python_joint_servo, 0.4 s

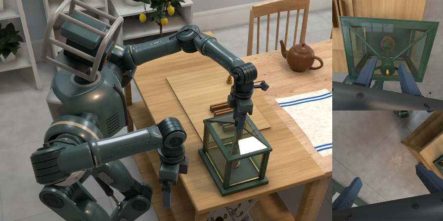R joints -13 128 31 104 -51 93 -150, 380 -330 334, 0 0 -100, 0 100 0, 110. L joints 111 15 -102 65 -69 93 69, 546 78 247, 0 0 -100, 35 -94 0, 44. Torso joints 349. Base. Camera 522 -1129 1321, -14 74 -66, 98 19 0
right.servo_j([-0.231, 2.241, 0.541, 1.812, -0.883, 1.617, -2.620])
right.gripper.move(0.110)
left.servo_j([1.941, 0.262, -1.778, 1.138, -1.198, 1.628, 1.202])
left.gripper.move(0.044)
torso.move(0.349)
base.move(0.000, 0.000, 0.000)

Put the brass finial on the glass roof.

left.servo_j([1.946, 0.260, -1.776, 1.134, -1.196, 1.634, 1.201])
